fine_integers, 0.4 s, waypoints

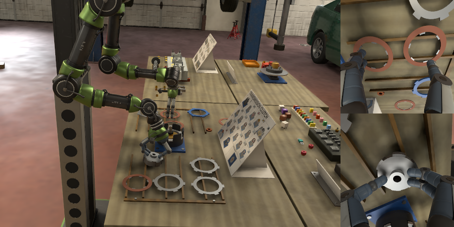R 278 -222 855, -16 0 -99, -95 27 16, 38, tips 0 -28 129, 12 27 130, -12 27 130. L 367 233 892, 0 0 -100, 16 99 0, 126, tips 0 76 145, 12 -74 147, -12 -74 146. Base. Camera 296 -1569 1650, 3 92 -40, 100 -1 5
27848,-22163,85479,18190,-23994,-1504,3765,0,-2807,12943,1152,2672,13037,-1151,2663,13047,36688,23314,89177,-2440,-31296,57,12610,0,7550,14506,1151,-7396,14663,-1152,-7447,14629,0,0,0

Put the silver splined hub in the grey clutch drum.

27802,-22243,85514,18191,-24000,-1504,2698,0,-2307,12943,1151,2172,13037,-1152,2163,13047,36705,23294,89177,-2440,-31292,66,12610,0,7543,14511,1151,-7385,14670,-1152,-7436,14637,-11,4,1
